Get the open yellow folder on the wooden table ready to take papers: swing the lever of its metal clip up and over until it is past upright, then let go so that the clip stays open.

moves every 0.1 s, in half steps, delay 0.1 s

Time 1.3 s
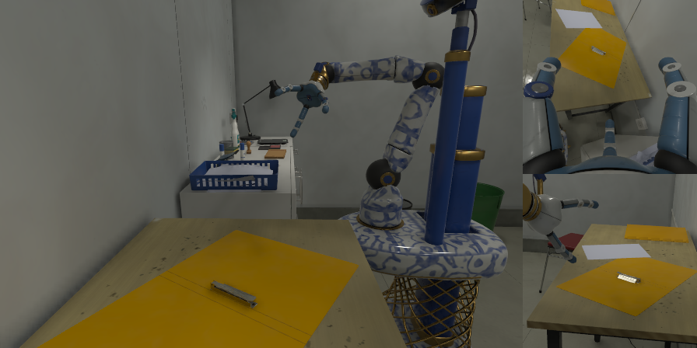C515 R524517480456545422416511554142t500418647i571541647m429541647e630496507

hold
R493502482503502500500t500506500i495497500m505497500
R484508454507502500500t500512500i490494500m510494500
R476514428512504501500t500511500i490494500m510494500
R469518410513506502500t500509499i491495499m509495499
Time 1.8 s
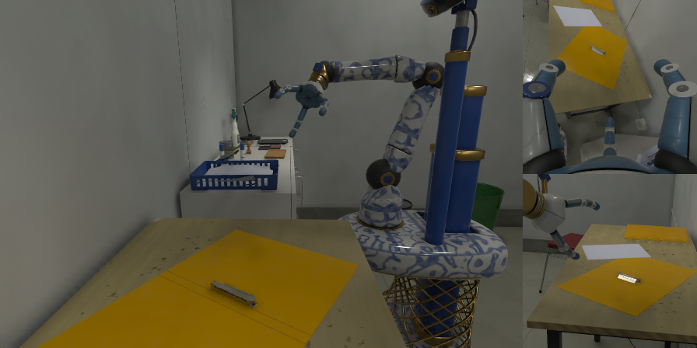C515 R522518474455548424417509555130t500427647i563537647m437537647e630496507

R467520402514506501500t500506500i491495500m509495500
R465522398514506501500t500505500i491495500m509495500
R466524401513506502500t500506500i496498500m504498500
R466526401515506503500t500507500i496498500m504498500
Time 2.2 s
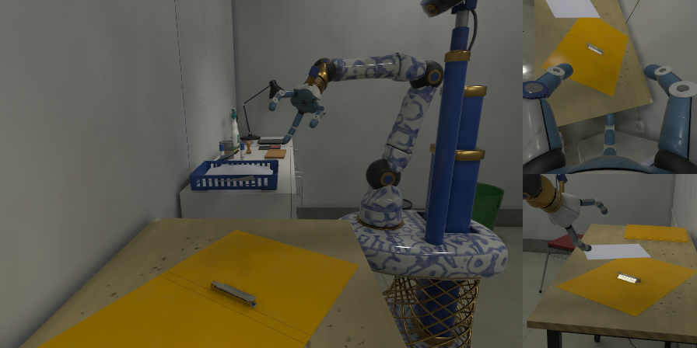C515 R515522453452555432419503559109t500435647i553531647m447531647e626495505

R466528401516506502500t500499500i496497500m504497500
R466530401514506501500t500508501i483490499m517490499
R466532401513506502500t500501500i499500500m501500500
R466534401513506502500t500505500i497498500m503498500
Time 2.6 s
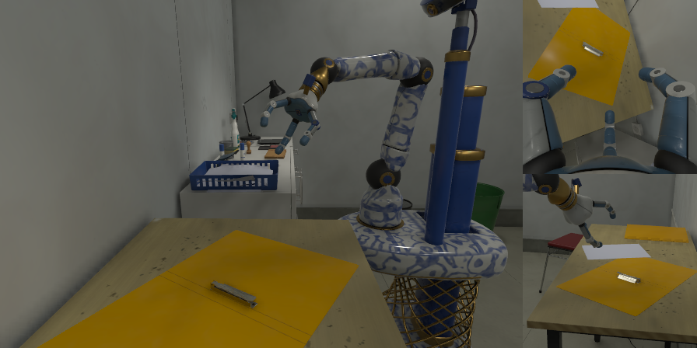C515 R508529433449562440422496562090t500441647i544525647m456525647e617492502

R469536406513504502500t500500499i508505500m492505500
R472536416513504502500
R476534421512504501500
R474536417510504503500i502501500m498501500e364516510
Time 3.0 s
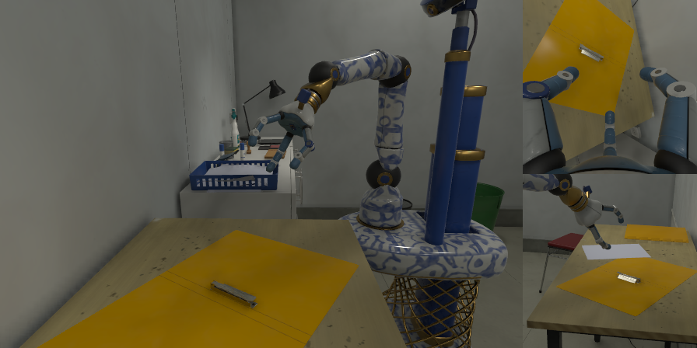C515 R502537415447568449424488564098t500443647i549529647m451529647e599491501

R470544409510504503500e366528479
R469556406513504502500
R470564412515506503500
R473572421515506503500
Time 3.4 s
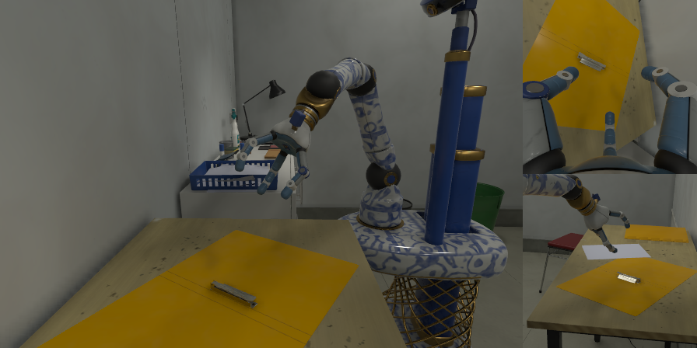C515 R496547397445572457426483565100t500443646i550529647m450529647e572496497

R476580428515506503500
R479588440513506502500
R484590451513506502500
R490582470513504502500
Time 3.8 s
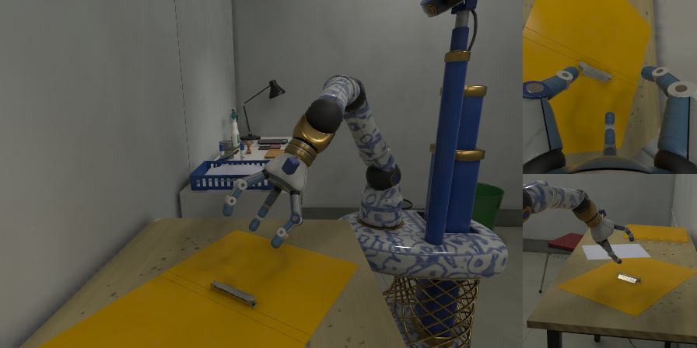C515 R491564383443575467429475566100t500442646i550529647m450529647e559506480

R495568484510502503500
R496548495506502502500e487520481
R500532497504502501500
hold
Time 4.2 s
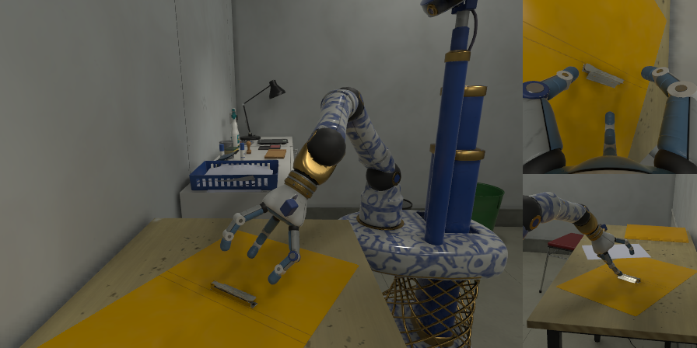C515 R490576380441576473431470566100t500442646i550529647m450529647e556513472

R502504501
hold
hold
R488526499500502500500
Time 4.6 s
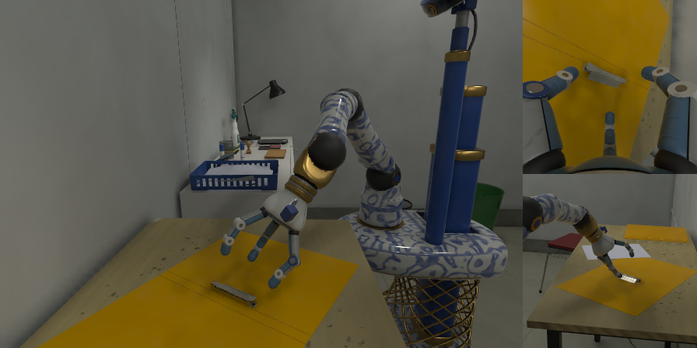C515 R490578380441576474431469566100t500442646i550529647m450529647e555514471

R480552500
R483554500497506500500
R493534500494510501500
R496518499495514504500
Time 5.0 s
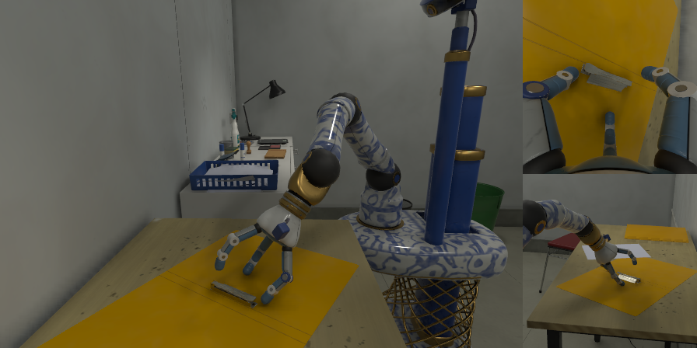C515 R487586380440576475434470568099t500442646i550529647m451530647e553516469

R490514500496518505500
R490514500498520506500
R490512500497522508500t500499501m495497501
R492510501493520512500t500498501
